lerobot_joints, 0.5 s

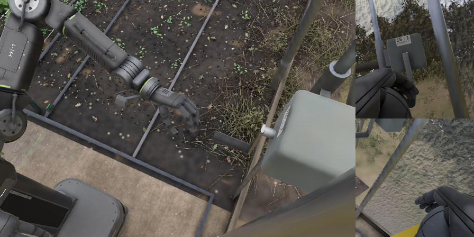R joints 165 12 -107 102 -54 76 -100, 345 48 1374, 0 0 -100, 100 0 0, 81, tips 13 -10 103, 18 89 104, 3 90 105, -11 90 102, -24 88 86. L joints 22 117 -34 119 113 10 26, 506 390 1234, 61 -45 -65, -79 -25 -57, 44, tips 13 -11 104, 18 -67 106, 3 -68 105, -10 -68 102, -23 -70 91. Torso joints 794. Camera 632 132 1909, -20 37 -91, 91 41 -3
{"right_j1.pos": 165.4, "right_j2.pos": 11.5, "right_j3.pos": -107.4, "right_j4.pos": 101.6, "right_j5.pos": -53.8, "right_j6.pos": 76.4, "right_j7.pos": -100.3, "right_grip.pos": 100, "right_thumb_x.pos": 12.5, "right_thumb_y.pos": -10.3, "right_thumb_z.pos": 103.3, "right_index_x.pos": 17.8, "right_index_y.pos": 89.0, "right_index_z.pos": 104.3, "right_middle_x.pos": 3.3, "right_middle_y.pos": 89.6, "right_middle_z.pos": 105.3, "right_ring_x.pos": -10.6, "right_ring_y.pos": 89.9, "right_ring_z.pos": 102.2, "right_little_x.pos": -23.7, "right_little_y.pos": 87.8, "right_little_z.pos": 85.8, "left_j1.pos": 22.0, "left_j2.pos": 117.1, "left_j3.pos": -34.0, "left_j4.pos": 119.3, "left_j5.pos": 113.2, "left_j6.pos": 9.6, "left_j7.pos": 25.8, "left_grip.pos": 54, "left_thumb_x.pos": 12.8, "left_thumb_y.pos": -11.4, "left_thumb_z.pos": 104.4, "left_index_x.pos": 17.6, "left_index_y.pos": -67.3, "left_index_z.pos": 105.6, "left_middle_x.pos": 3.4, "left_middle_y.pos": -67.8, "left_middle_z.pos": 104.9, "left_ring_x.pos": -10.4, "left_ring_y.pos": -68.1, "left_ring_z.pos": 102.2, "left_little_x.pos": -22.9, "left_little_y.pos": -70.2, "left_little_z.pos": 91.4, "t1.pos": 794.0}

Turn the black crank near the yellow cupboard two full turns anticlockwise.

{"right_j1.pos": 165.4, "right_j2.pos": 11.6, "right_j3.pos": -107.4, "right_j4.pos": 101.5, "right_j5.pos": -53.8, "right_j6.pos": 76.5, "right_j7.pos": -100.4, "right_grip.pos": 100, "right_thumb_x.pos": 12.5, "right_thumb_y.pos": -10.3, "right_thumb_z.pos": 103.3, "right_index_x.pos": 17.8, "right_index_y.pos": 89.0, "right_index_z.pos": 104.3, "right_middle_x.pos": 3.3, "right_middle_y.pos": 89.6, "right_middle_z.pos": 105.3, "right_ring_x.pos": -10.6, "right_ring_y.pos": 89.9, "right_ring_z.pos": 102.2, "right_little_x.pos": -23.7, "right_little_y.pos": 87.8, "right_little_z.pos": 85.8, "left_j1.pos": 19.5, "left_j2.pos": 100.7, "left_j3.pos": -41.7, "left_j4.pos": 117.2, "left_j5.pos": 109.9, "left_j6.pos": 37.8, "left_j7.pos": 22.7, "left_grip.pos": 54, "left_thumb_x.pos": 12.8, "left_thumb_y.pos": -11.6, "left_thumb_z.pos": 104.7, "left_index_x.pos": 17.6, "left_index_y.pos": -67.5, "left_index_z.pos": 105.6, "left_middle_x.pos": 3.4, "left_middle_y.pos": -68.4, "left_middle_z.pos": 105.3, "left_ring_x.pos": -10.4, "left_ring_y.pos": -67.9, "left_ring_z.pos": 102.2, "left_little_x.pos": -23.4, "left_little_y.pos": -70.4, "left_little_z.pos": 91.3, "t1.pos": 793.3}
